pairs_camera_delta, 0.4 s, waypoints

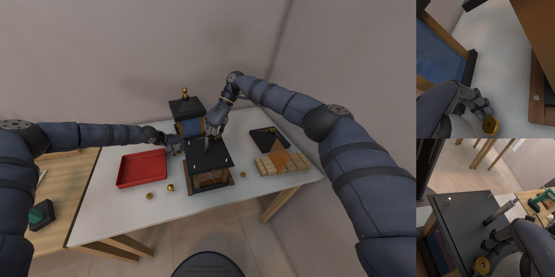R 39 -11 595, -2 70 71, -68 52 -53, 19, tips 15 30 124, 23 64 126, 6 63 125, -11 43 56, -22 42 51. L -159 70 748, 1 70 71, -63 56 -54, 34, tips 15 -22 125, 24 -71 126, 6 -71 126, -10 -40 66, -21 -39 60. Base. Head 0 45. Camera 593, 0 -71 -70

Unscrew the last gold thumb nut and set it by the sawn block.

R: position x=-1 y=+2 z=+0 rotation rx=+0.1 ry=-26.6 rz=-27.7 grip=-15 thumb thumb_x=+1 thumb_y=+11 thumb_z=-2 index index_x=+0 index_y=-5 index_z=-2 middle middle_x=+0 middle_y=-3 middle_z=-1 ring ring_x=+0 ring_y=+0 ring_z=+0 little little_x=+1 little_y=+0 little_z=+1 | L: position x=+0 y=+1 z=+1 rotation rx=+0.1 ry=+0.1 rz=+0.0 grip=-1 thumb thumb_x=+0 thumb_y=-1 thumb_z=-1 index index_x=+0 index_y=+0 index_z=+0 middle middle_x=+0 middle_y=-1 middle_z=+0 ring ring_x=+0 ring_y=+0 ring_z=+0 little little_x=+0 little_y=+0 little_z=+0 | base forward=+0 left=+0 turn_left=+0.0 | head pan=+0.0 tilt=+0.1
